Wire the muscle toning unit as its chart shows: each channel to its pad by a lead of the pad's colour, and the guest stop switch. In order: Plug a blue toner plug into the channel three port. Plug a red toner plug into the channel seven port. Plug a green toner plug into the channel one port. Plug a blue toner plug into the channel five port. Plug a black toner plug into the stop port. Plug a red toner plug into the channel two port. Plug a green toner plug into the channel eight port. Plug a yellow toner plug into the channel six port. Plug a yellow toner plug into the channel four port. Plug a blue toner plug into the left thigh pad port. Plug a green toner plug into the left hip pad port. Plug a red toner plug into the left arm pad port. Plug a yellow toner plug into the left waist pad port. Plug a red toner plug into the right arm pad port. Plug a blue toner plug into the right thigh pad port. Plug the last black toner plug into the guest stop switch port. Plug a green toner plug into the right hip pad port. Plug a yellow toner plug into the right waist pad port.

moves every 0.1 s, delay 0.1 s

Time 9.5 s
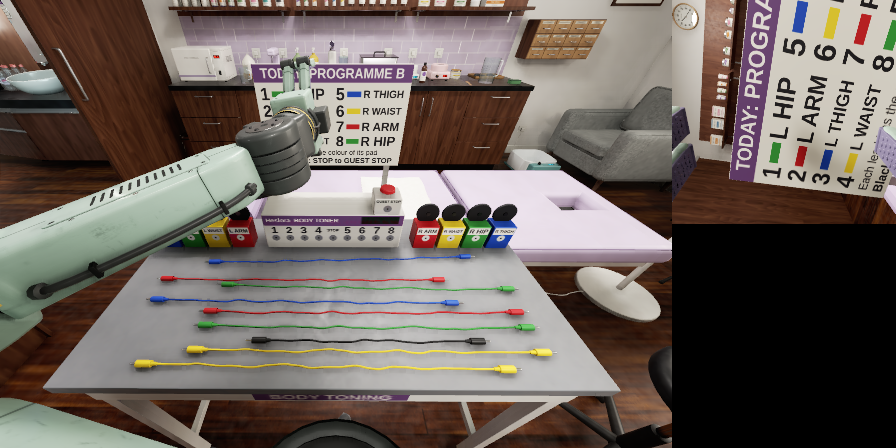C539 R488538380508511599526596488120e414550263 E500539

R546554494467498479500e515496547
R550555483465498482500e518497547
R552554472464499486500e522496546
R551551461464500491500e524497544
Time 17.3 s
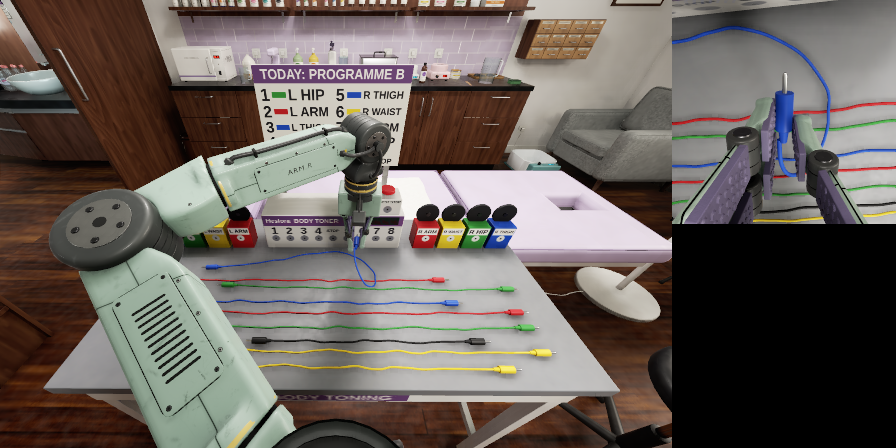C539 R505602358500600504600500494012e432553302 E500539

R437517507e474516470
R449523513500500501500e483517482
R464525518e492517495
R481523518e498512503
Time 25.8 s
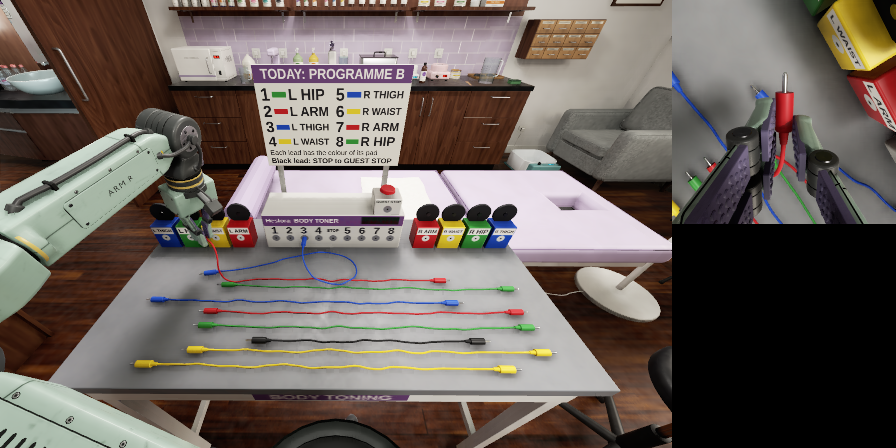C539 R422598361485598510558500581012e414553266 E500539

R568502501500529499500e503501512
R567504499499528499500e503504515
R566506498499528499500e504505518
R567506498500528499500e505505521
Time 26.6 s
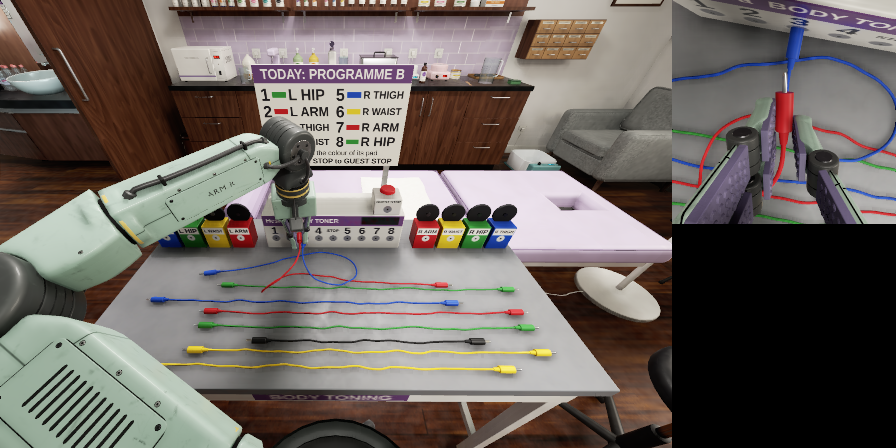C539 R478601360497598517599501513012e419554282 E500539

R567506498500511499500e524496538
R566507499e530493539
R564511503500501500500e534493540
R559516507e536499540
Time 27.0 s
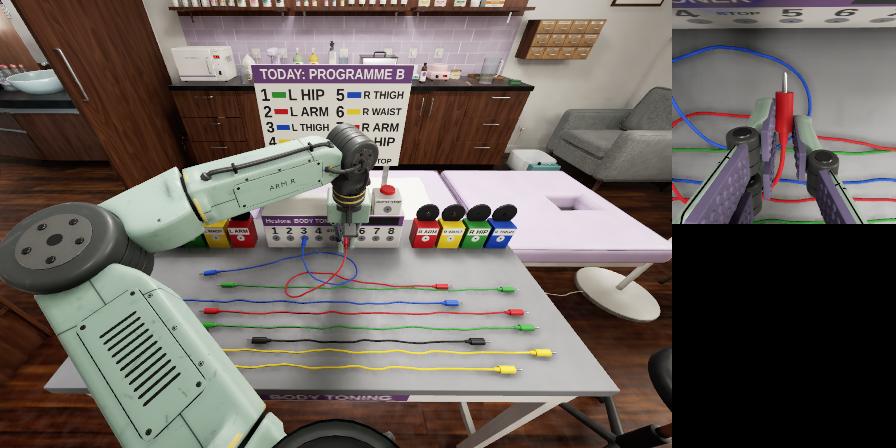C539 R509605360500599517600501499012e433551302 E500539

R547521513e531505534
R532524517e524510526
R515521517e512511515
R505516514501500499500e505509508
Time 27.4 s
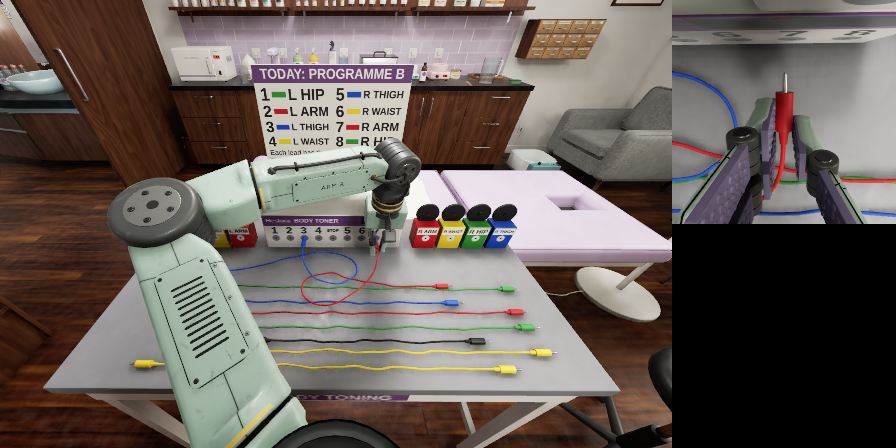C539 R524614366500599516600501498012e444554314 E500539

R500509508
R499503503
hold
hold
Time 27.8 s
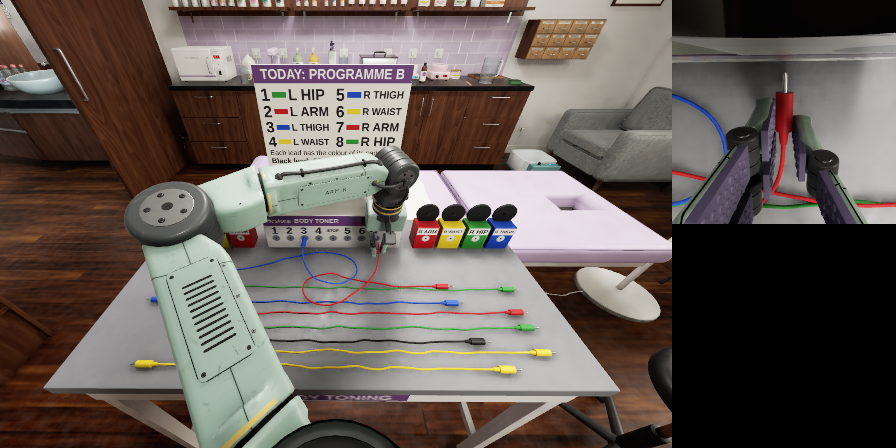C539 R524616368500599517600500498012e444556315 E500539

hold
hold
hold
R500500502
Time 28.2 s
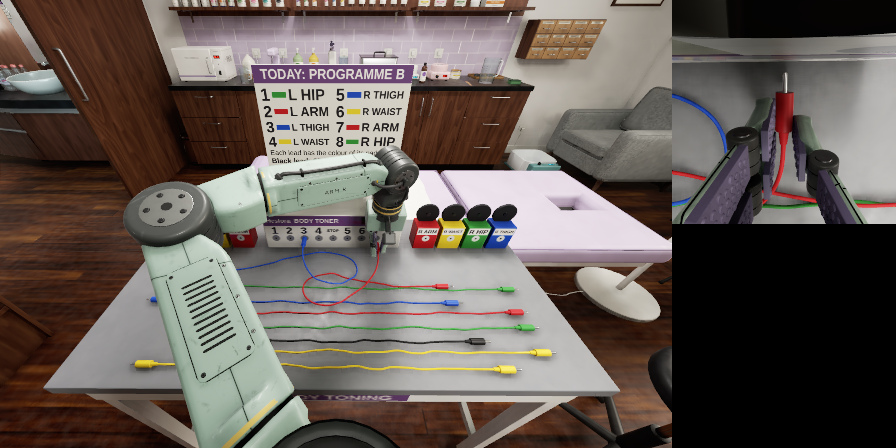C539 R524616368500599517600500498012e444556315 E500539

R500500505
R500500508
R499500511
R500501514
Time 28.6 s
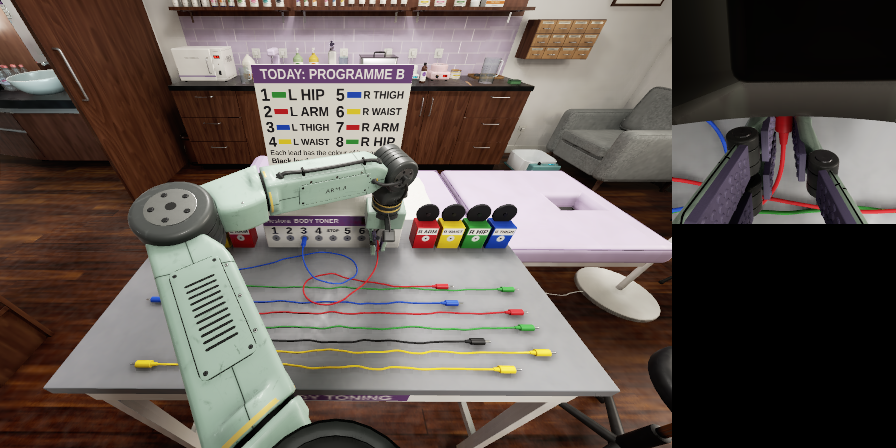C539 R524616371500599517600500498012e445557316 E500539

R500502515
R500502512
hold
hold
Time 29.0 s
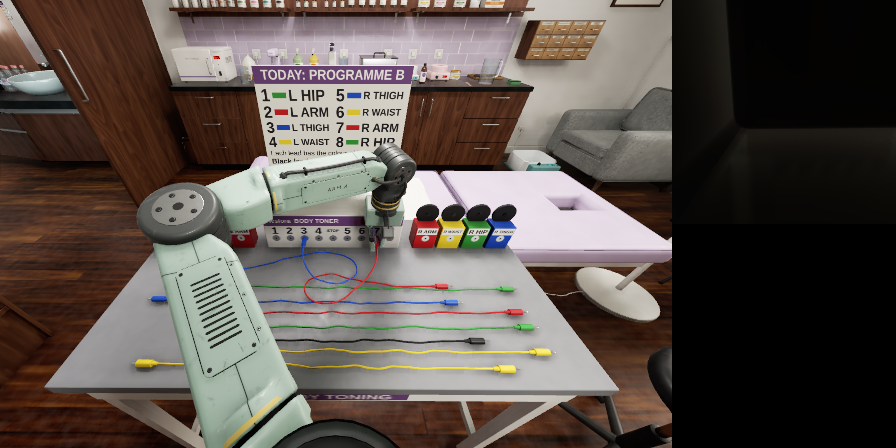C539 R524617374500598518600500499012e446557317 E500539

hold
R499500502
R499499499
R499499498
hold
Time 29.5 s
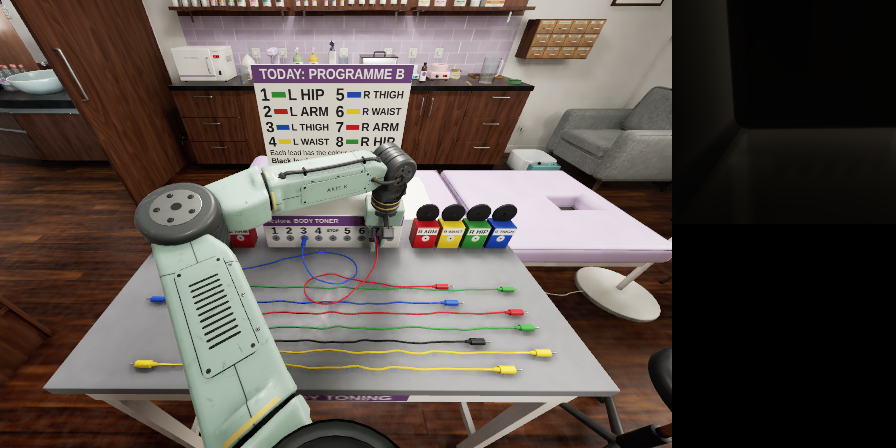C539 R524616374500598518600500498012e445557316 E500539

hold
hold
R500499498499500500514
R500499498499500500506
hold
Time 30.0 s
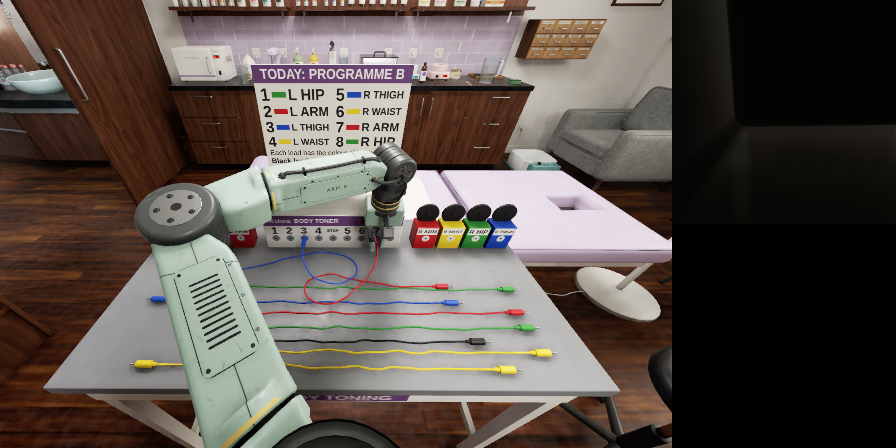C539 R524616373500598518600500498018e446557317 E500539

hold
R501496498e501494498
R502487493
R510480486
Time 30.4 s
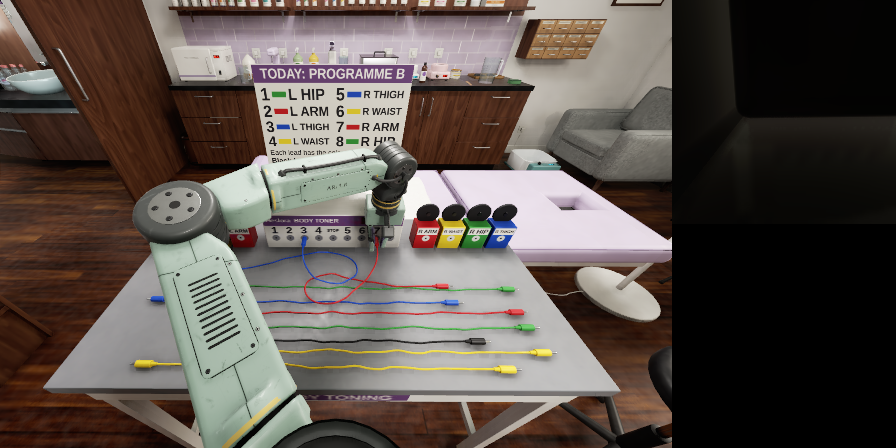C539 R524615373500598517600500498018e446556316 E500539

R524479481500501500500
R540483478499510500500e522505517
R552490477498523501500
R557498479497532501500
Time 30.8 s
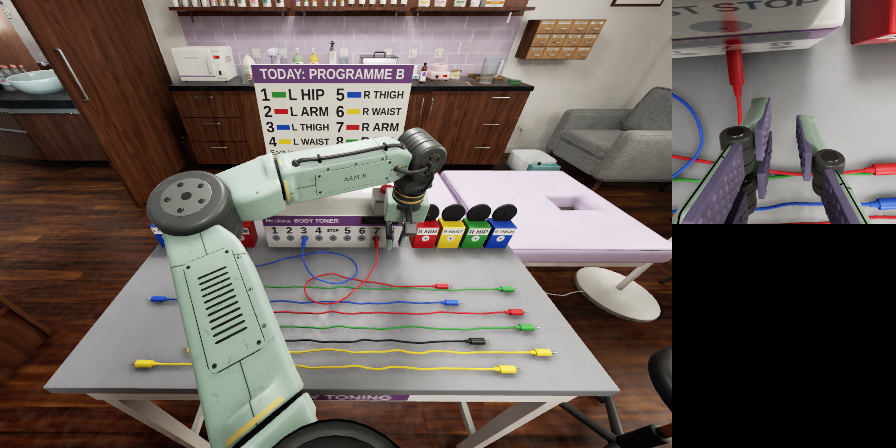C539 R539607363503599516599500483018e453555321 E500539

R561501479496536501500
R562503480496537501500e547508522
R562505480497538502500e551506519
R561505480498538502500e554507516
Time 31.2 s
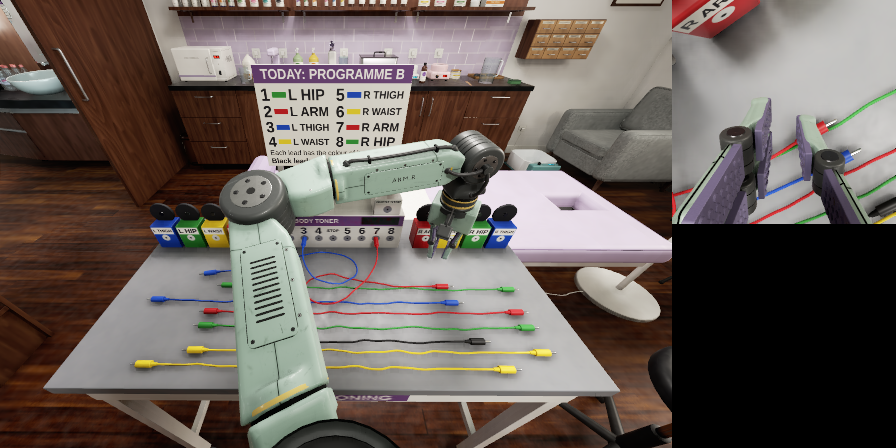C539 R561608356507599509581500441018e467558329 E500539

R561505480498537502500e556509513
R556504482499537502500e554502507
R550503484499537502500e551500503
R540502487499534502500e541501500
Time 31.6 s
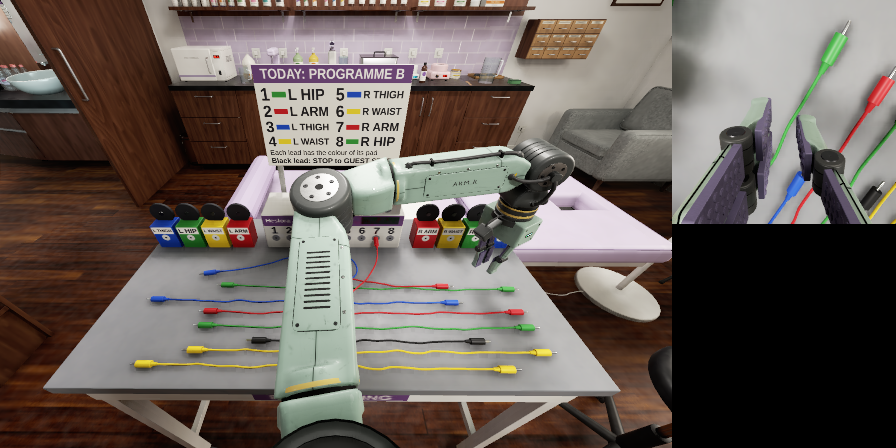C539 R588609348505600502532500405018e496560334 E500539

R531502490500530502500
R518502495501520501500
R508500498500510500500
hold
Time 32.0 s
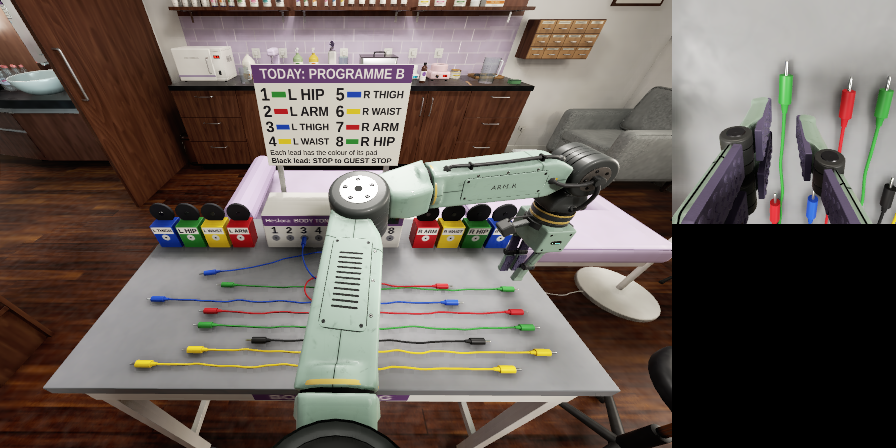C539 R597610345503600500501500400018e506561334 E500539

R500500500
hold
R500506500
R499515500
R499524499501501500500
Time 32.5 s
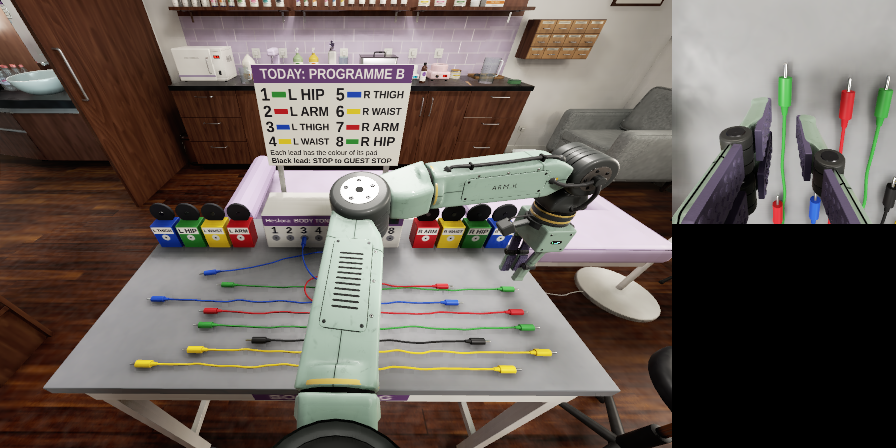C539 R598612345504600500500500400018e506563335 E500539

R500528499e497513503
R500526500500501500500e498510502
R499521500
R500511500
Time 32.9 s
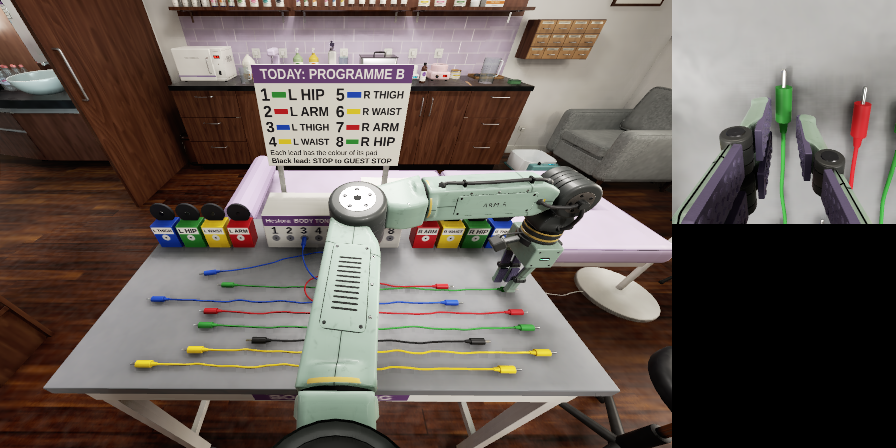C539 R597623345503600500499500400018e505568336 E500539

R500505500
hold
hold
R500499500500500500482
